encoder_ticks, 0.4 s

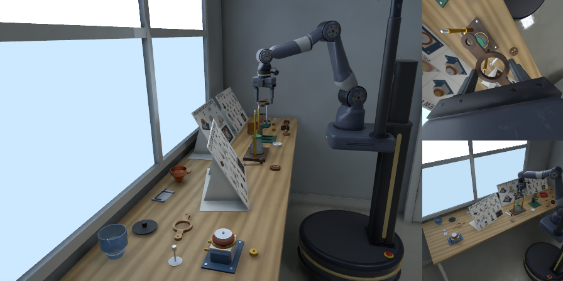R joints -24 31 72 0 77 -46, 500 197 1102, 0 0 -100, -94 35 0, 71. Torso joints 545. Base. Camera 298 1797 1420, 28 -91 -31, -96 -28 -4
1776,2398,2865,2050,2929,1530,71,545,0,0,2048

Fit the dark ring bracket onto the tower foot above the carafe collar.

1854,2458,2796,2046,2939,1453,61,545,0,0,2048
